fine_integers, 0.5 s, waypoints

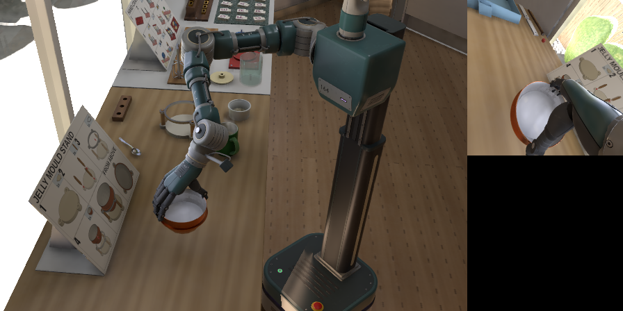R 632 -14 131, 0 1 -100, 100 -5 0, 96, tips 16 -23 117, 21 118 116, 4 115 121, -13 110 119, -28 108 100. Base. Camera 1177 898 1168, -48 -61 -63, -79 61 2
63226,-1364,13085,-22698,-21653,-48,9600,1635,-2341,11715,2084,11844,11639,417,11457,12063,-1302,11041,11878,-2829,10797,9954,0,0,0

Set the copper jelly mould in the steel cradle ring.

57398,-10125,14152,-23225,-21009,-14,9600,1392,-334,12291,1987,9346,12440,417,10058,12263,-1201,10644,11976,-2828,10784,9963,-27,-30,1
